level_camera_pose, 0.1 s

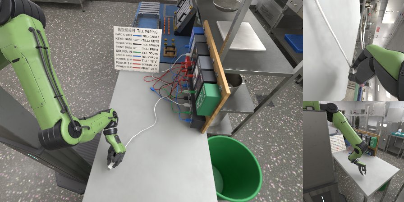R -168 757 205, -36 60 -71, 88 -4 -48, 4, tips 15 34 124, 16 61 125, 6 44 65, -10 41 57. Base. Camera 1628, 2 79 61, 100 -2 0
R458689301464560429588496452004t500500500i500500500m500500500r500500500 B500500500

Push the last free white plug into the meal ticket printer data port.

R458689301464560429588496452000t501512496i502489496m500500498r500501499
